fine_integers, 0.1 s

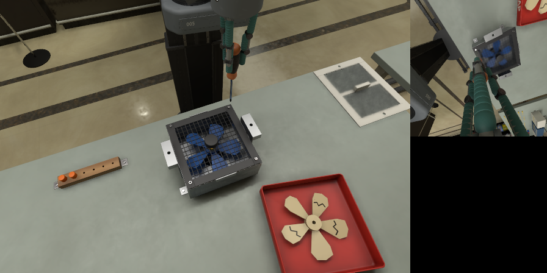R 372 56 284, 0 0 -100, 87 49 0, 33. Base. Camera 807 -63 687, -50 4 -86, 15 99 -4
37156,5589,28441,-15922,-27064,-70,3304,0,0,0

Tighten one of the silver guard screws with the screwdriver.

37050,5414,28445,-15920,-27055,5,2411,0,7,0
